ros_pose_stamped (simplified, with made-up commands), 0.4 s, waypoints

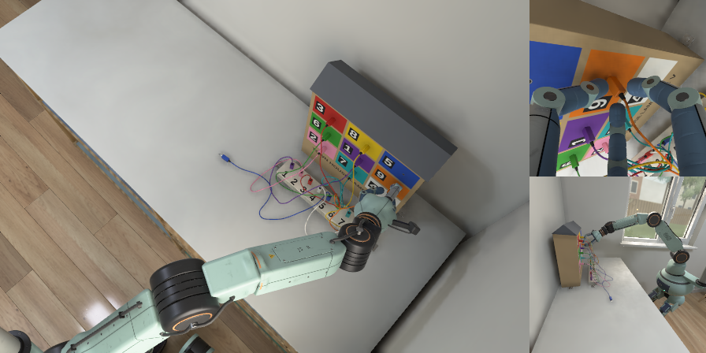R 692 -333 215, 83 -1 -56, -55 18 -81, 22, tips 0 -19 146, 17 10 147, -16 9 146. Base. Camera 191 -310 1284, 32 21 -92, 58 -81 1
pose: {position: {x: 0.6923, y: -0.3330, z: 0.2145}, orientation: {x: -0.563, y: 0.682, z: -0.303, w: 0.355}}
gripper: {position: 0.0222}
thumb: {thumb_x: 0.0000, thumb_y: -0.0193, thumb_z: 0.1465}
index: {index_x: 0.0169, index_y: 0.0096, index_z: 0.1466}
middle: {middle_x: -0.0163, middle_y: 0.0090, middle_z: 0.1463}
base: {forward: 0.0000, left: 0.0000, turn_left: 0.000}

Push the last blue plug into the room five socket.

pose: {position: {x: 0.6153, y: -0.3071, z: 0.2390}, orientation: {x: -0.621, y: 0.633, z: -0.280, w: 0.369}}
gripper: {position: 0.0219}
thumb: {thumb_x: 0.0000, thumb_y: -0.0192, thumb_z: 0.1465}
index: {index_x: 0.0166, index_y: 0.0096, index_z: 0.1466}
middle: {middle_x: -0.0166, middle_y: 0.0084, middle_z: 0.1462}
base: {forward: -0.0001, left: 0.0000, turn_left: 0.000}
